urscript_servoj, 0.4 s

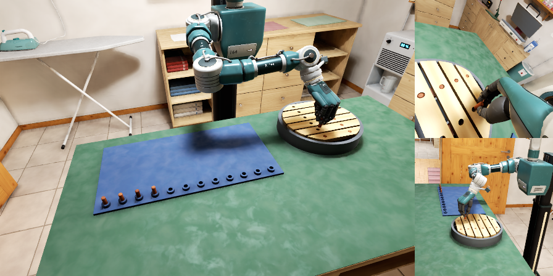R joints 79 10 -84 96 48 -77 62, 530 169 107, 0 0 -100, 90 43 0, 2, tips 15 36 125, 24 57 126, 6 51 126, -10 41 61, -22 40 55. Torso joints 656. Base. Camera 1127 -379 586, -78 17 -61, 24 97 -4
servoj([1.3827, 0.1744, -1.4584, 1.6795, 0.8333, -1.3461, 1.0780])
rq_move(249)
set_thumb([0.015, 0.036, 0.125])
set_index([0.024, 0.057, 0.126])
set_middle([0.006, 0.051, 0.126])
set_ring([-0.010, 0.041, 0.061])
set_little([-0.022, 0.040, 0.055])
set_torso([0.656])
set_base([0.000, 0.000, 0.0000])

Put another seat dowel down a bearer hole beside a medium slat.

servoj([1.3757, 0.1826, -1.4615, 1.6889, 0.8252, -1.3425, 1.0820])
rq_move(255)
set_thumb([0.016, 0.042, 0.123])
set_index([0.023, 0.053, 0.125])
set_middle([0.006, 0.050, 0.126])
set_ring([-0.010, 0.042, 0.061])
set_little([-0.021, 0.040, 0.055])
set_base([0.000, 0.000, 0.0001])
